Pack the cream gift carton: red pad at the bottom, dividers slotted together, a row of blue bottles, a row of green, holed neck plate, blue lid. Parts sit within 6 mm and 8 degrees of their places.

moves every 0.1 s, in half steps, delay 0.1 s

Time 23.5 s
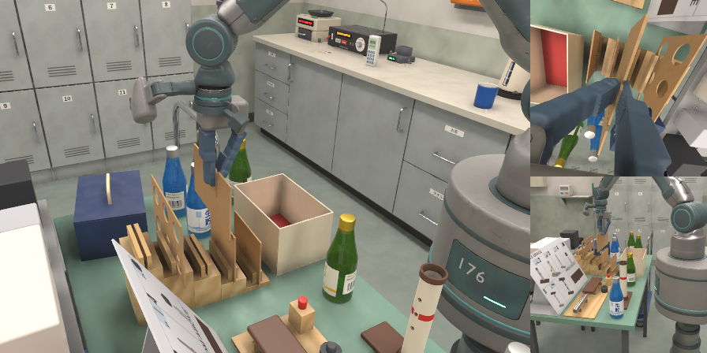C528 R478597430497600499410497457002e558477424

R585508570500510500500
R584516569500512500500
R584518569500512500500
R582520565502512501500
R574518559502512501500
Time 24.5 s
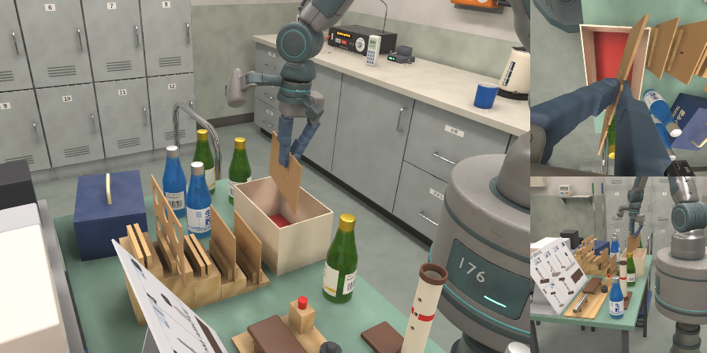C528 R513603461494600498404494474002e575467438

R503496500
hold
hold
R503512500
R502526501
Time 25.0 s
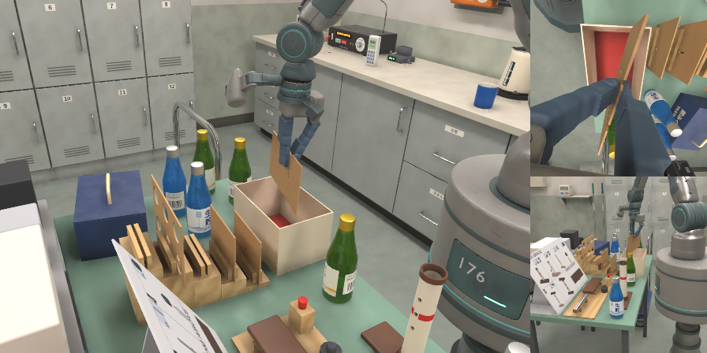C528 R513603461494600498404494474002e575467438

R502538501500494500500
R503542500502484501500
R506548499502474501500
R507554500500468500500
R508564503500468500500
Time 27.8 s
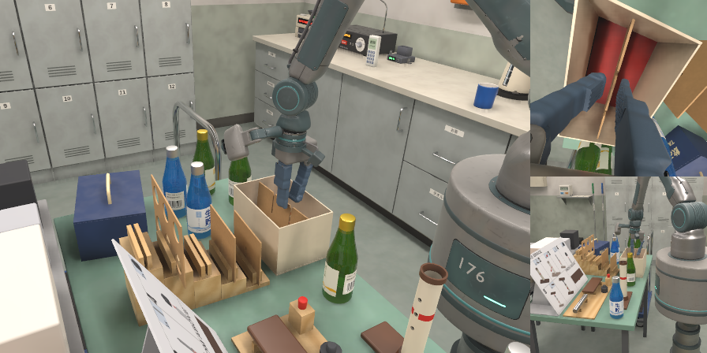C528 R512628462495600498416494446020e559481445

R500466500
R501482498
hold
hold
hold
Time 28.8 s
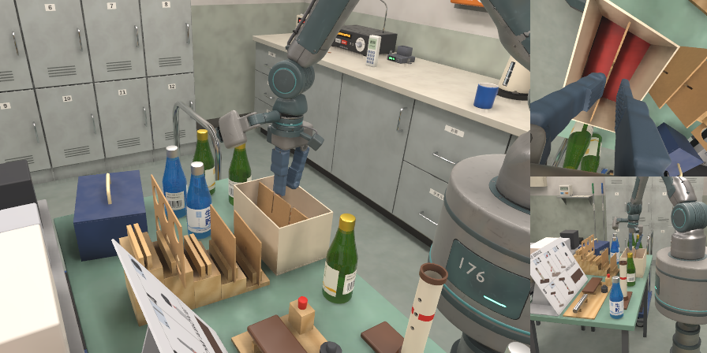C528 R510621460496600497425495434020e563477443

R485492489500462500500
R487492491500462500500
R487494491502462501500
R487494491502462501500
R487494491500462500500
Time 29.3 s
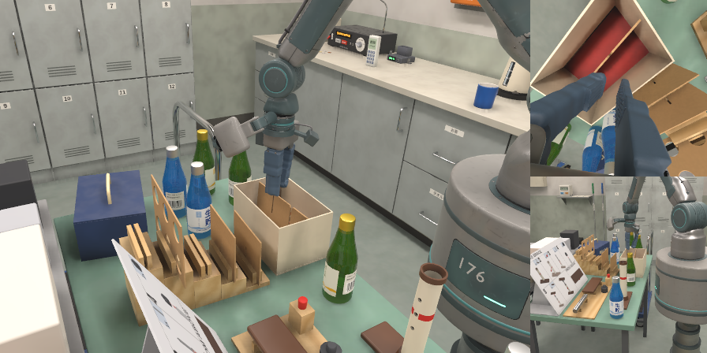C528 R506620457496600497453496412020e561478441

R488494489500462500500
R488494489499462502500
R487494491499462502500
R487494491502462501500
R487494491502462501500
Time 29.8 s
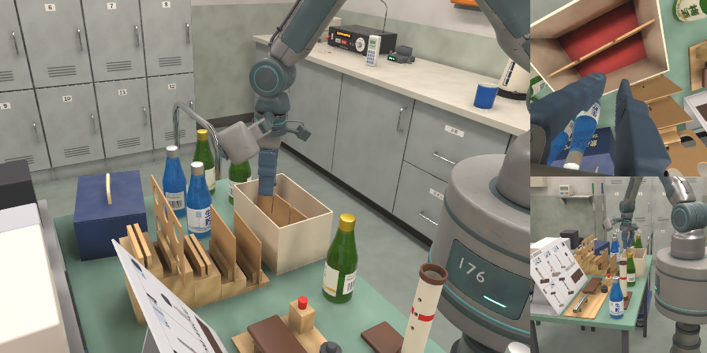C528 R501619455497600496488496401020e559479439

R487492491500462500500
R487492491500462500500
R488494489502460501500
R487494491502462501500
R489494492500462500500
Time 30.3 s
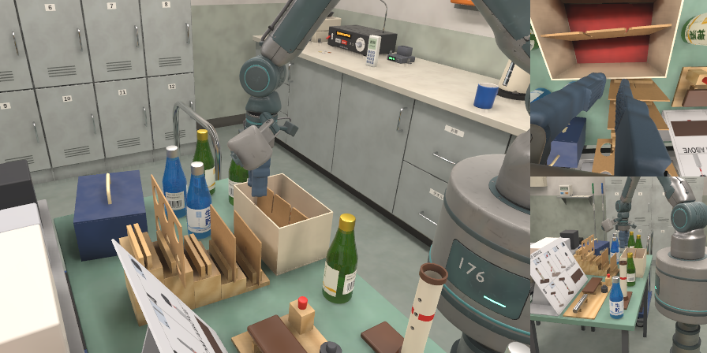C528 R497618452498600497525497403020e558480437

R489494492500462500500
R487494491500462500500
R487492491502462501500
R490494490502462501500
R490494490500462500500
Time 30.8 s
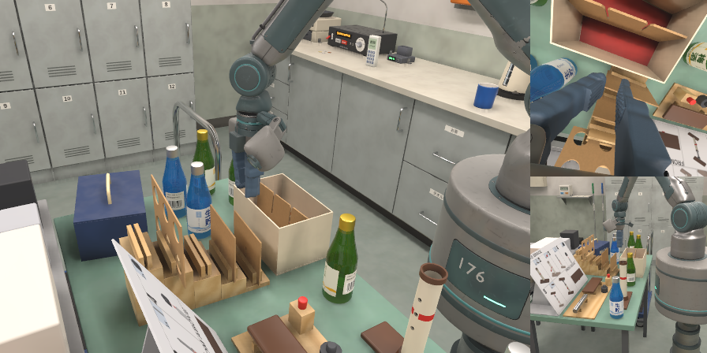C528 R493616450499600497557498418020e556481436

R487494491500462500500
R487492491502462501500
R487492491502462501500
R487492491499462502500
R489494492500462500500
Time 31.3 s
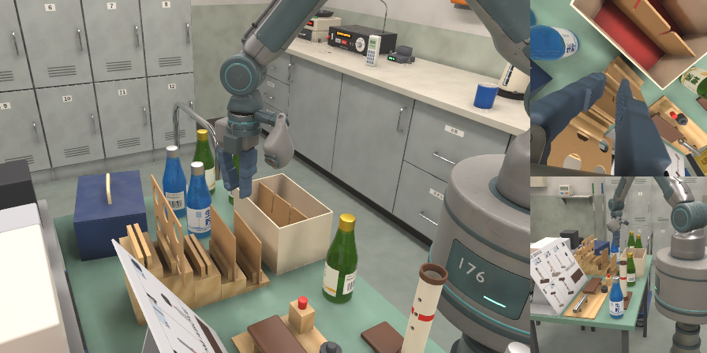C528 R489615447500600498583499444020e555482434

R489494492502462501500
R487494491502462501500
R487494491500462500500
R487494491500462500500
R487492491502462501500
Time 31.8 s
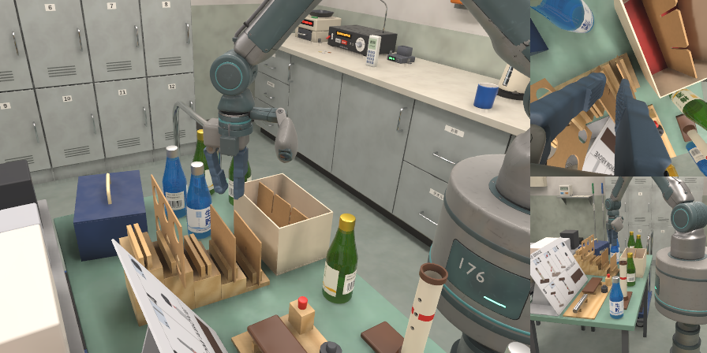C528 R485614445500600498597499477020e553483432

R490492490502462501500
R487492491502462501500
R487494491500462500500
R487494491500462500500
R485492489500462503500
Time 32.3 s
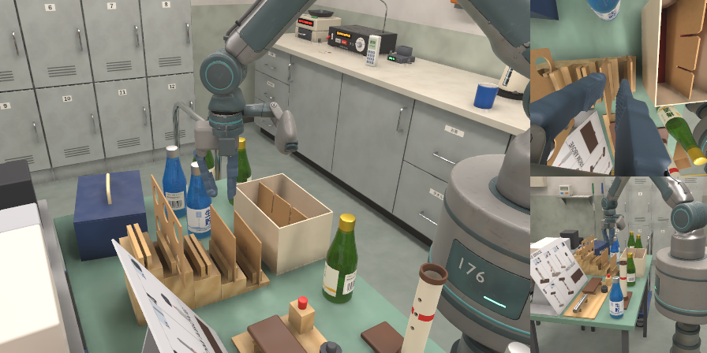C528 R481613442500600499599500513020e551485431

R485492489500464503500
R489494492500468500500
R492496494500474500500
R495496496502482501500
R500494497
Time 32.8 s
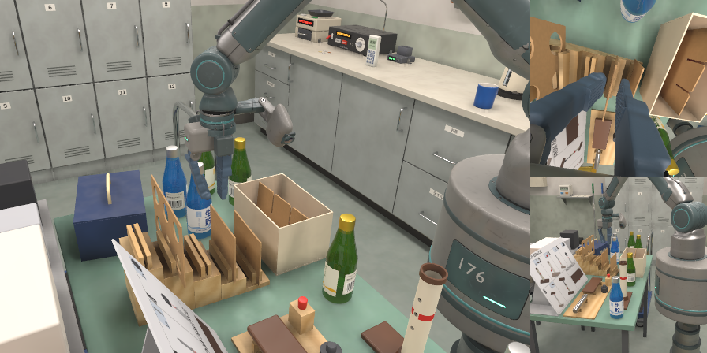C528 R477612440500600500591501542020e550486429

hold
hold
R503498500
R503502500
R504520498
R502540497498500499500
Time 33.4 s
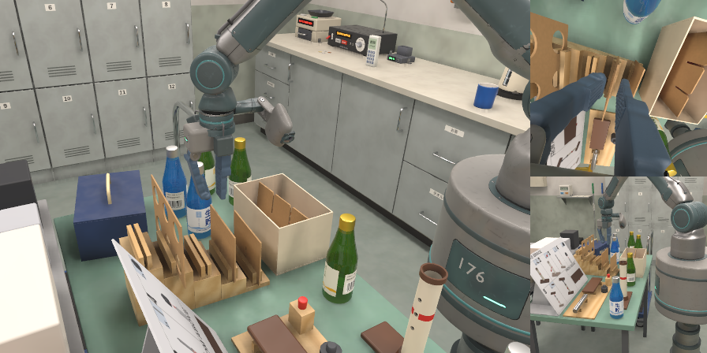C528 R477612440499600500590501543020e550486429

R502554497
R501556498
R498546496
R495530496
R498514496
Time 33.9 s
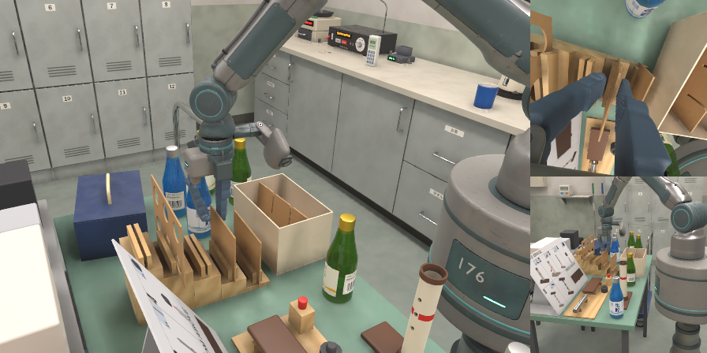C528 R477626439500600500590500543020e544494430

hold
R503496500
hold
R503496500500498500480
hold
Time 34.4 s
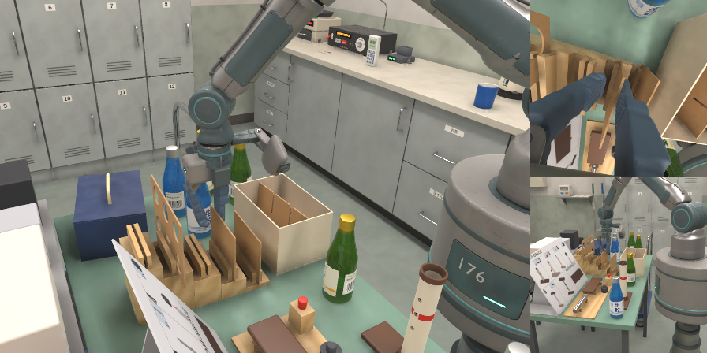C528 R476628439500600500590500544020e543496429

hold
R503498500
hold
hold
hold
R503476500
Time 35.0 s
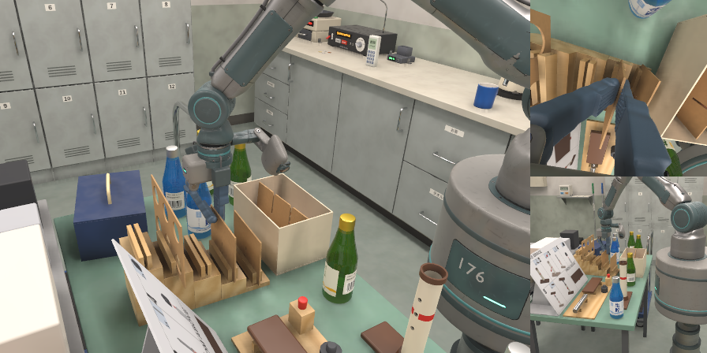C528 R476628439500600499590500544002e543496429

R503452500502502501500
R504428501502506501500
R508420506501510498500
R517424517498522499500
R528436530500532500500
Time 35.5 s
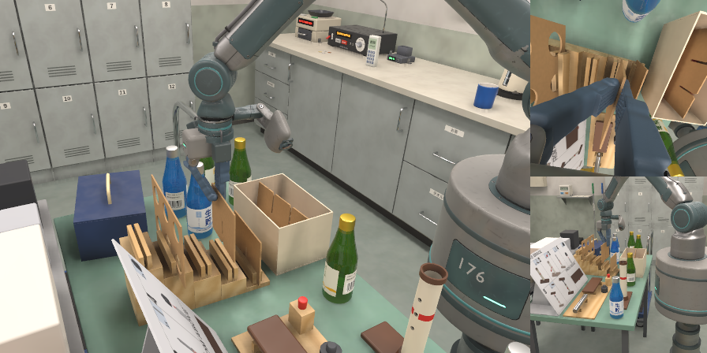C528 R477613440500600500592500539002e548488429

R538446540500536500500
R541454542500538500500
R544466545500538500500
R544472545500536500500
R546480546501536498500
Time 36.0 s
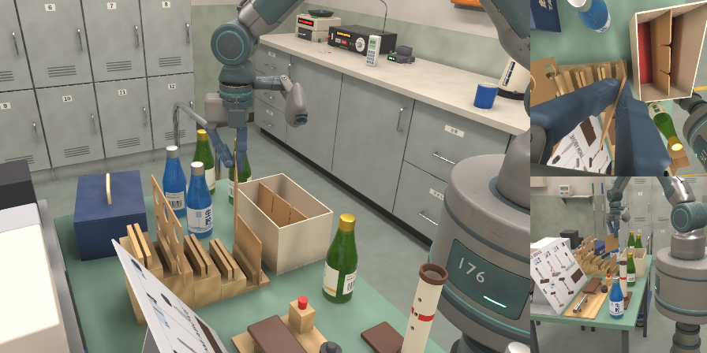C528 R487601451499600500600501505002e559478433

R546484546501536498500
R547490544500538500500
R547494544500538500500
R547498544500536500500
R546502546500536500500
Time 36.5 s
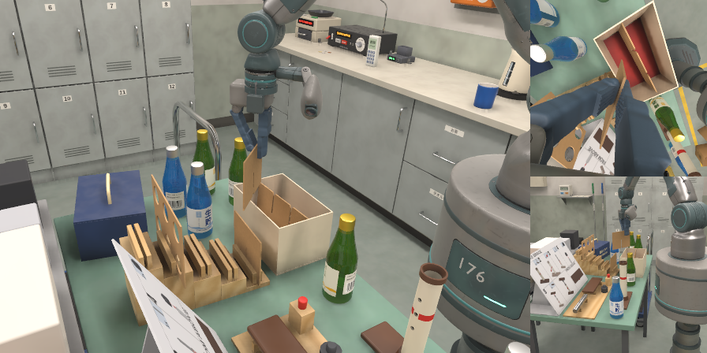C528 R499599464499600500595501470002e567472438

R546506546500536500500
R544508545501536498500
R544510542501534498500
R540510537500530500500
R530506530502524501500
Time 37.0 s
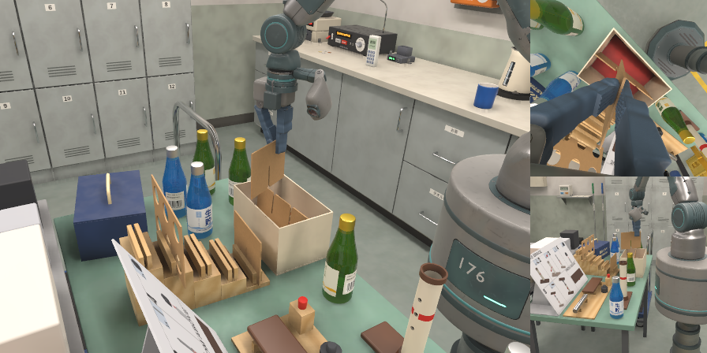C528 R510602476500600500581500441002e571471444

R523504519502516501500
R511502508500508500500
hold
hold
R503496500
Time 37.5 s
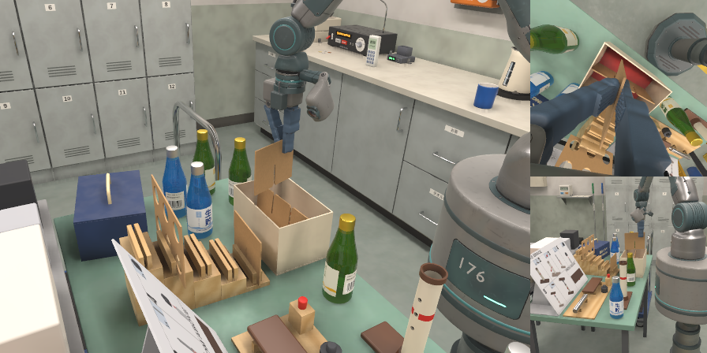C528 R513603479499600500574500433002e573471447

R503498500
R503510500
R502520501
R502522501
R503520500
R504518498
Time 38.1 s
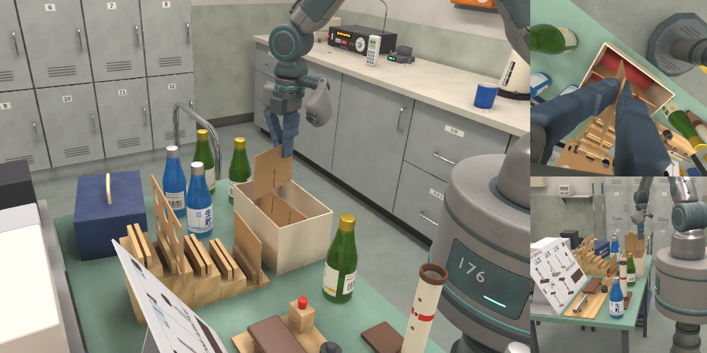C528 R513607480499600500574500433002e571473448

R503518500
R503526500
R503534500
R503536500
R503532500
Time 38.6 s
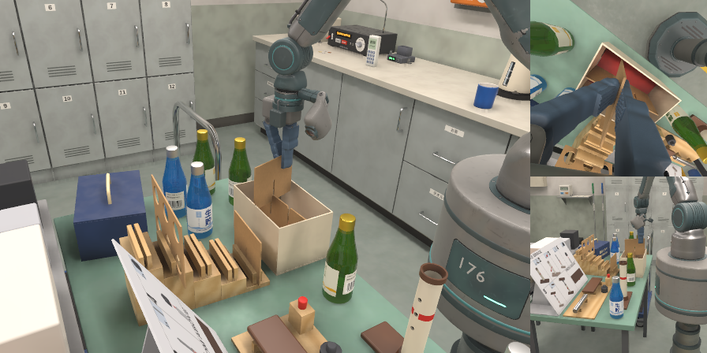C528 R513614480499600500574500433002e567476450

R503518500
hold
hold
R501508498
R501520498
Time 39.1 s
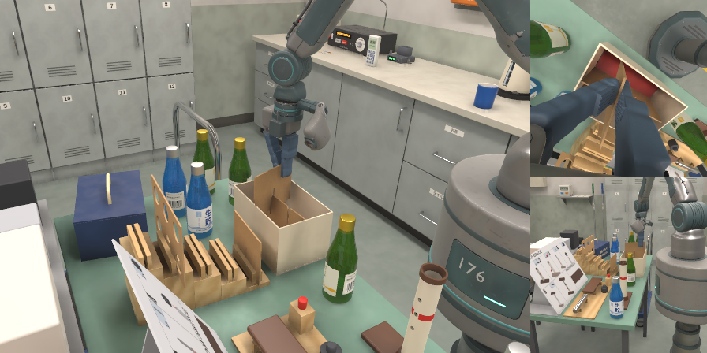C528 R513619480499600500574500433002e565479452

R500526497499500502500
R502524497499502502500
R506524495500512500500
R508522493500520500500
R509524491500526500500
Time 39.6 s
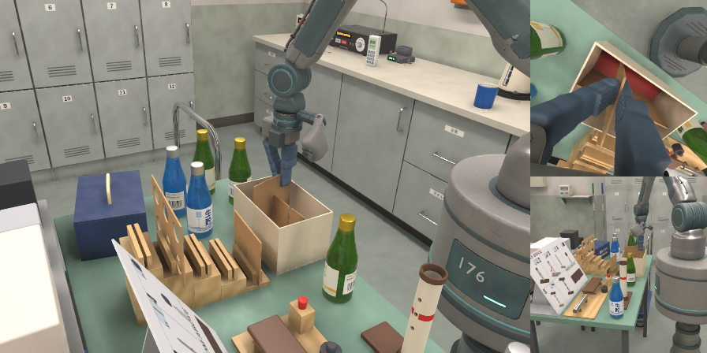C528 R513626479499600499571500430002e561483453

R509528491499528502500
R510526493499528502500
R509522494502524501500
R505520496502514501500
R502518497500506500500
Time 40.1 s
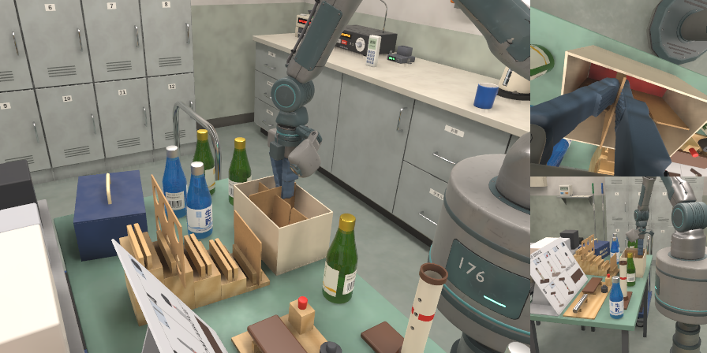C528 R515633477499600499552500415002e558486454

R503510500
R503502500
hold
hold
R503498500500500500510
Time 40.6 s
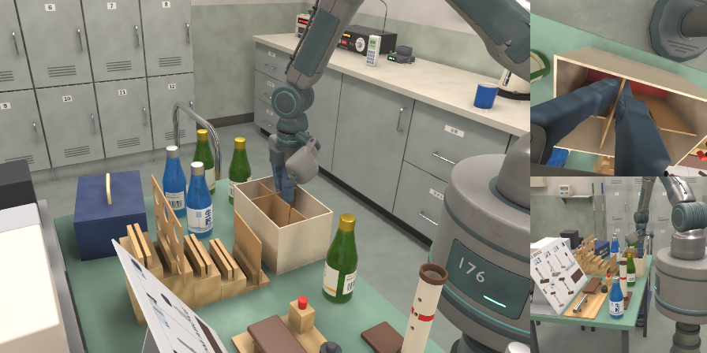C528 R515636477499600499550500413002e557488455

R503498500500500500508
hold
hold
hold
hold
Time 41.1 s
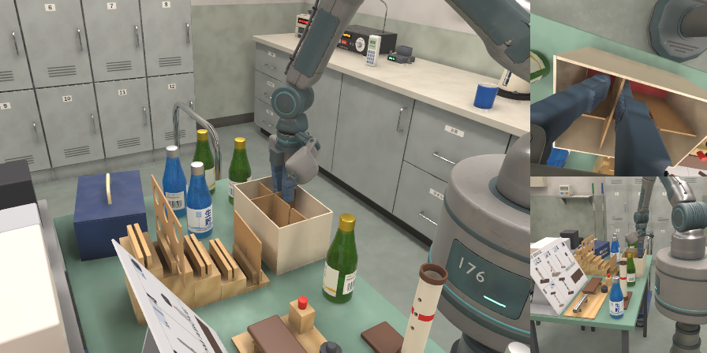C528 R515636477499600499550500413014e557488455

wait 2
R502478497500500500506
R505458494
R505446494502492501500
R500444493500484500500
R494456488500474500500
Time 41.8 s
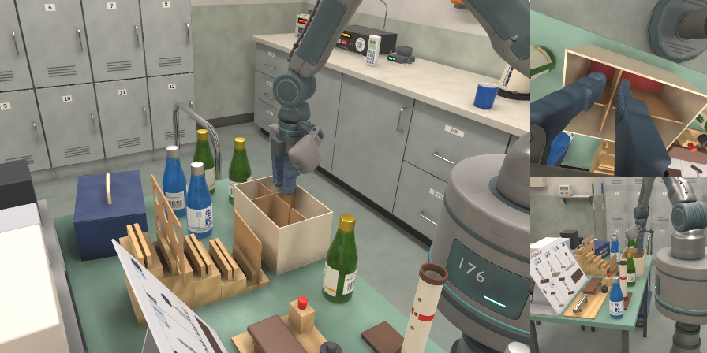C528 R515628476498600500553501415020e560483453

R487470483500466500500
R484482478500462500500
R480484476500462500500
R480486473500462500500
R480488473500464500500
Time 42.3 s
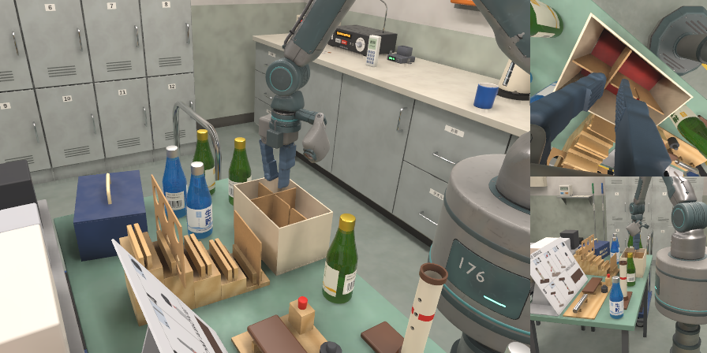C528 R511621470499600500578501437020e562479448

R480490473500464500500
R480492473500462500500
R480494473500462500500
R480494473499464502500
R477494473499464502500
